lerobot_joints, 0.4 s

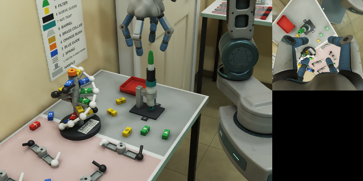R joints 84 -66 -4 94 -40 89 -35, 367 -207 321, 0 1 -100, 54 84 1, 85, tips 0 -50 157, 54 0 158, 0 54 158, -54 0 158. Torso joints 553. Base. Camera 563 723 727, -14 -84 -52, -98 19 -3
{"j1.pos": 84.3, "j2.pos": -66.4, "j3.pos": -3.7, "j4.pos": 94.0, "j5.pos": -39.6, "j6.pos": 89.4, "j7.pos": -35.3, "grip.pos": 53, "thumb_x.pos": 0.0, "thumb_y.pos": -50.1, "thumb_z.pos": 157.4, "index_x.pos": 54.2, "index_y.pos": 0.0, "index_z.pos": 157.6, "middle_x.pos": 0.0, "middle_y.pos": 54.3, "middle_z.pos": 157.6, "ring_x.pos": -54.3, "ring_y.pos": 0.0, "ring_z.pos": 157.6, "t1.pos": 552.9, "forward.pos": 0.0, "left.pos": 0.0, "turn_left.pos": 0.0}

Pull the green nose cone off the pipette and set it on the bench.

{"j1.pos": 92.9, "j2.pos": -61.3, "j3.pos": -0.4, "j4.pos": 90.1, "j5.pos": -40.3, "j6.pos": 90.1, "j7.pos": -35.4, "grip.pos": 32, "thumb_x.pos": 0.0, "thumb_y.pos": -32.6, "thumb_z.pos": 157.5, "index_x.pos": 35.3, "index_y.pos": 0.0, "index_z.pos": 157.7, "middle_x.pos": 0.0, "middle_y.pos": 35.3, "middle_z.pos": 157.7, "ring_x.pos": -35.3, "ring_y.pos": 0.0, "ring_z.pos": 157.7, "t1.pos": 553.0, "forward.pos": 0.0, "left.pos": 0.0, "turn_left.pos": 0.0}
